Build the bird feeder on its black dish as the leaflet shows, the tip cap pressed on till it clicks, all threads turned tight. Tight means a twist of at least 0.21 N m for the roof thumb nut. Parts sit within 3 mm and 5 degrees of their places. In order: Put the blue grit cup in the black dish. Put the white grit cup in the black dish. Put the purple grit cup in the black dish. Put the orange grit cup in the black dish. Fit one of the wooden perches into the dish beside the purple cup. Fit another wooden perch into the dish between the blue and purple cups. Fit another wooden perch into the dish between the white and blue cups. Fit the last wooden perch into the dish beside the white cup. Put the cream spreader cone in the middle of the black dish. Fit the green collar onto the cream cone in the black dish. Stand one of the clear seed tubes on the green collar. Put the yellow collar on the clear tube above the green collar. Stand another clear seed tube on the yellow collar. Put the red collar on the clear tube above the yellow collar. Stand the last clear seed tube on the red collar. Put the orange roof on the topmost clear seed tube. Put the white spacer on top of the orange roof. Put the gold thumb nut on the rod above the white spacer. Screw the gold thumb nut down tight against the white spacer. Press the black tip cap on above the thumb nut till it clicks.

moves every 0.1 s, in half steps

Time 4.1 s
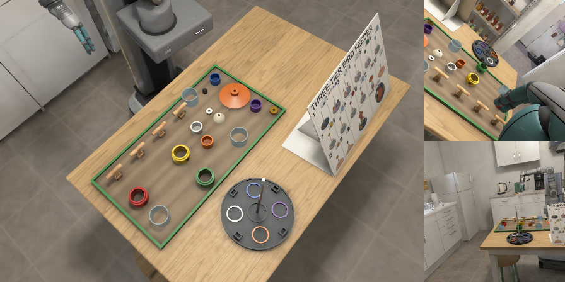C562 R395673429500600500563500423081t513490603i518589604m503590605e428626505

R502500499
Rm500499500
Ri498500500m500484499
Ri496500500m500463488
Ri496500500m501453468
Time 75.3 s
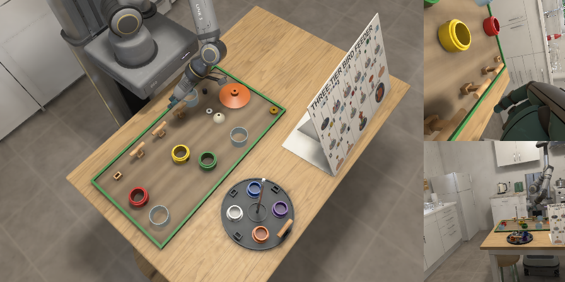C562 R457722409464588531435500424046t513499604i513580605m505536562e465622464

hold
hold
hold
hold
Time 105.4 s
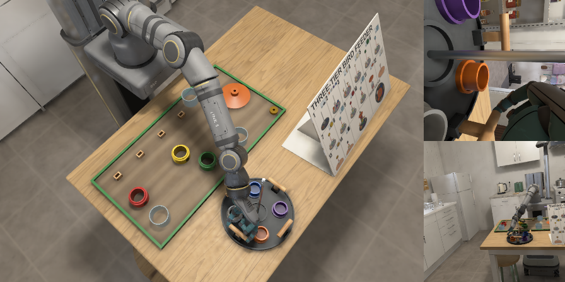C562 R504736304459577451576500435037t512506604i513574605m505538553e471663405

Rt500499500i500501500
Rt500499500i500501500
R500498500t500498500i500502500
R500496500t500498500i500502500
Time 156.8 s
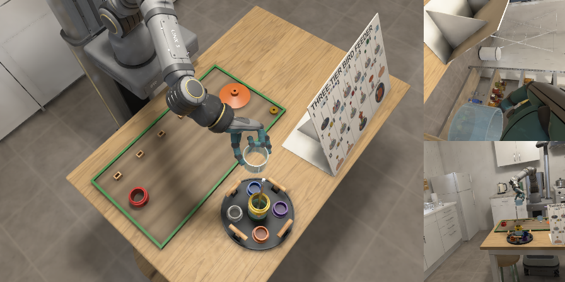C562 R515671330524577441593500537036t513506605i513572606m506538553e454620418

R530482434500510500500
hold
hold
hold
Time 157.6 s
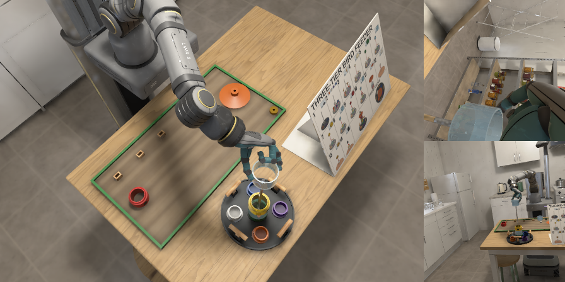C562 R519672322521577440594500533036t513506605i513572606m506538553e457627412

R499622498
R499640498
R500646500
R500648500
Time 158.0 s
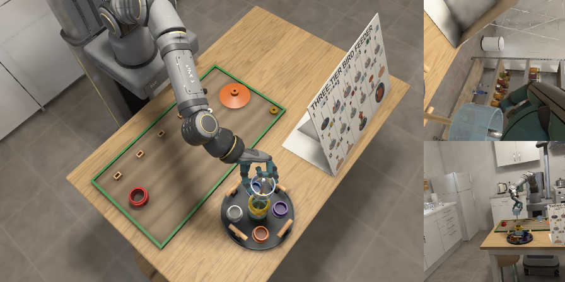C562 R519693322521577440594500533036t513506605i513572606m506538553e459632409

R498642501
R498612501
R498576501
R498542501
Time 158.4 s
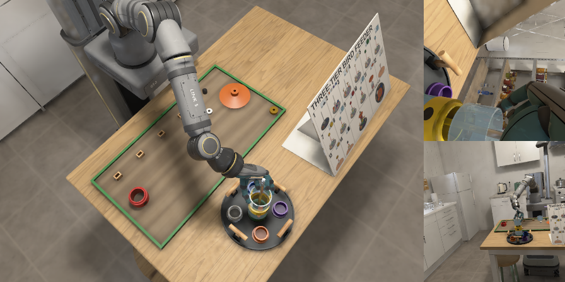C562 R519712322521577440594500533036t513506605i513572606m506538553e460639405

R498524501
R500516500
R500512500
R500508500
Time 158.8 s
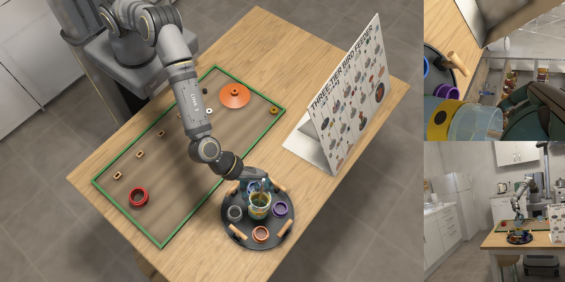C562 R519716322521577440594500533036t513506605i513572606m506538553e461641404

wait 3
R499500498t501506500i501494500
R499498498t500502500i500498500
Rt500499500i500501500
Rt500499500i500501500
R500498500t500498500i500502500
Rt500497500i500502500
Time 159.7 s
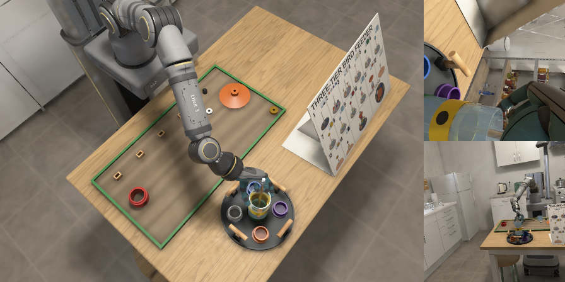C562 R519716322521577440594500533040t512504605i512575605m506538553e461641404

Rt500496500i500504500
R498496501m500499503
R497486509i500503500m500500505
R489472520500502500500t501498500m500500505
R467460540500510500500m500500505
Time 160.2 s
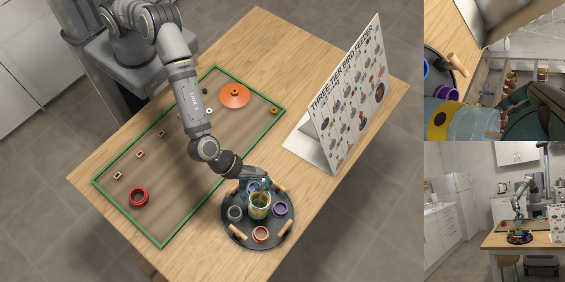C562 R518714323521577439594500533045t512500605i512579605m506537557e460639405

R438458557500522500500m500500504
R410466567500530500500m500499503
R391478568500534500500m500500502
R379492561501534502500
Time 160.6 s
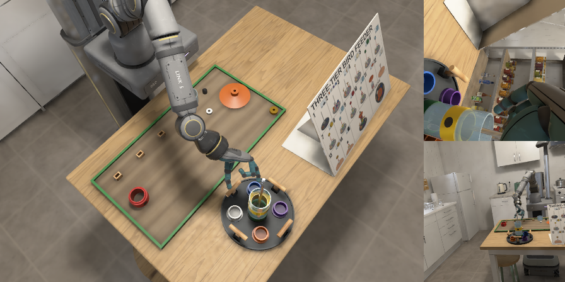C562 R506709332513576437598500520046t513499605i512579605m506536562e455624414

R373502551501536502500
R369510542501536502500
R367514533501536502500
R366520524501536502500
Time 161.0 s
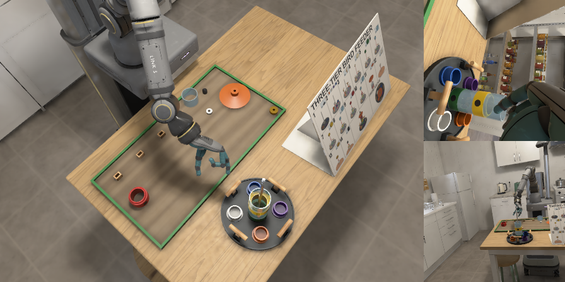C562 R485709339501576435600500501046t513499605i512579605m506537562e448616420

R368524516501536502500
R366528507500536500500
R369530500500536500500e493502490
R369534493500536500500e501510480
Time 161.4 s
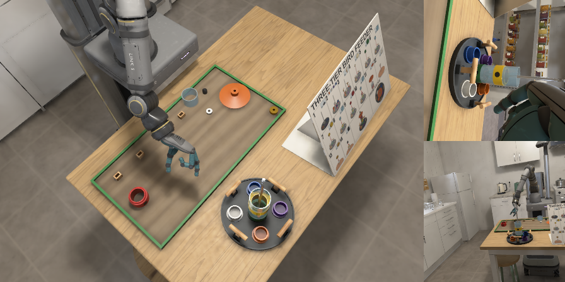C562 R464713341488576437598500481046t513499605i512579605m506537562e444614421

R372538486501536502500
R374542480500536500500
R377548473500536500500
R382556467500536500500
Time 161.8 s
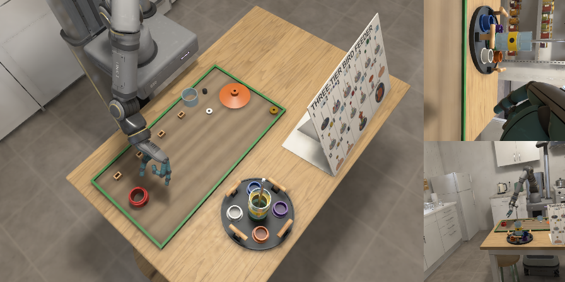C562 R443720338476577440593499462046t513499605i512579605m506537562e445618415

R395562463501534502500
R426548473501526502500
R460528484
hold
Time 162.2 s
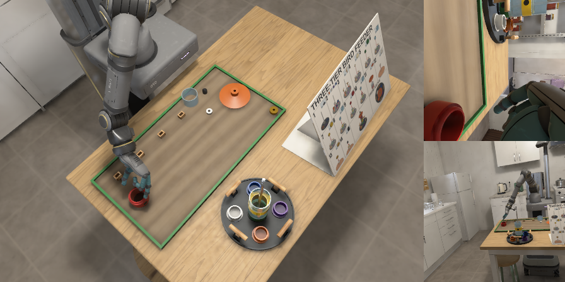C562 R429728334467577445586500449046t513499605i512579605m506537562e446625406

hold
R500500500
hold
R500514500
R500540500
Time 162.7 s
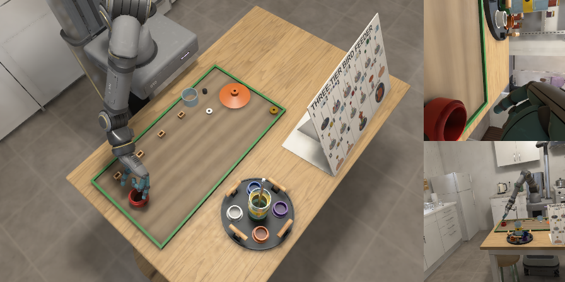C562 R429729334466577445585500448046t513499605i512579605m506537562e446625406

R500560500
R500566500
R500560500
R500546500
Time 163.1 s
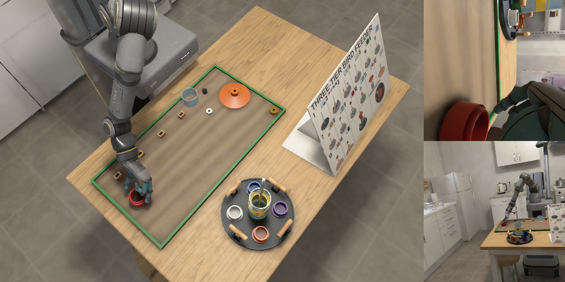C562 R429738334466577446585500448046t513499605i512579605m506537562e448633400

R500530500
hold
hold
hold
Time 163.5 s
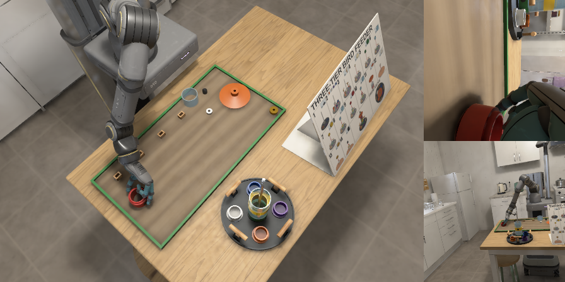C562 R429742334466577445585500448046t513499605i512579605m506537562e449636398

hold
R500500500t500504500i500496500
hold
Rt500504500i500496500
Rt500504500i500496500
Ri500496500
Rt500503500i500496500
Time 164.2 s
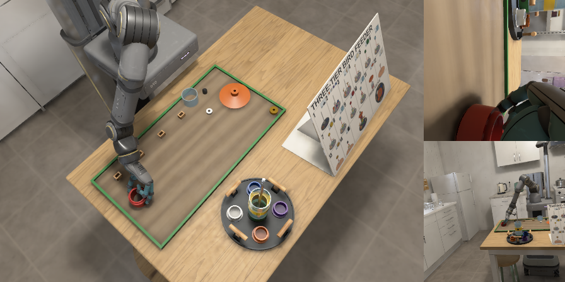C562 R429742334466577445585500448038t513505605i512573605m506537562e449637398

Rt500499500i500499500
Rt500504500i501496500m500500499
Rt500508500i501492500m500500497
hold
R502494499t500509500i500492500m500500497
R500482500m500500497
R519462496
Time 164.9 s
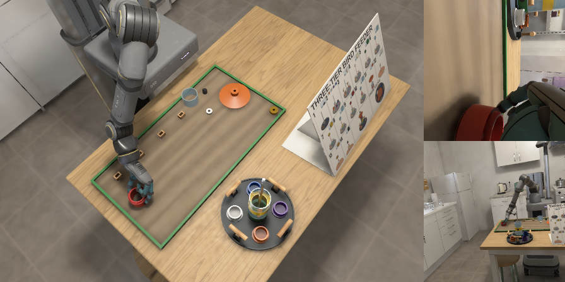C562 R429741334466577445585500448036t513506605i512572605m506537557e449636399

R549436490i501492500m500500497
R582420485
R601410481
R610410480t501508500m500500498
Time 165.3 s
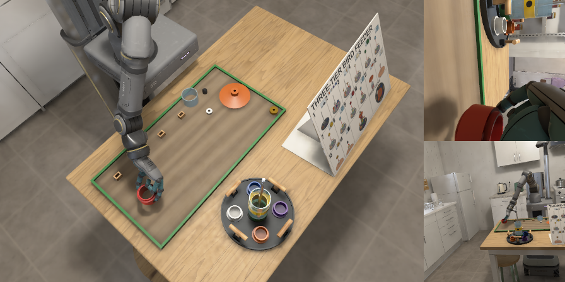C562 R441729331466577445585500448036t513506605i513571606m506537555e450627407

R613410481
R614410482
R614410482
R614408485499498498500
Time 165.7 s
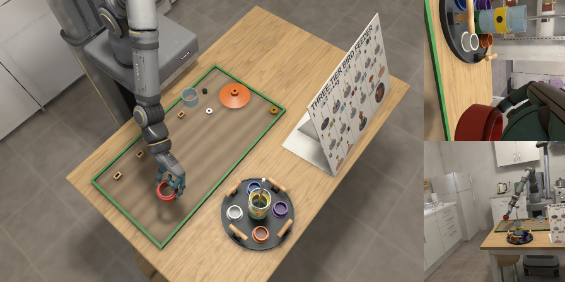C562 R459714328466577445585500448036t513506605i513571606m506537554e451619417

R614408485
R612406486
R612406486
R610404487500498500500
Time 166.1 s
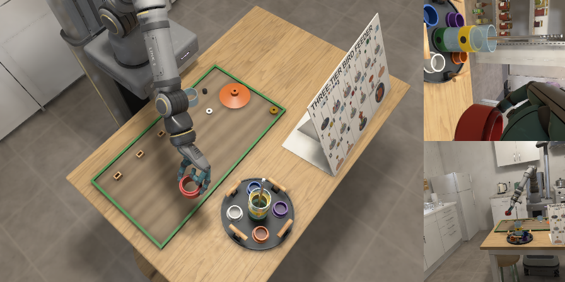C562 R477700326467577445586500448036t513506605i513571606m506537554e451615423

R609404488
R607402490
R608402491
R609402493
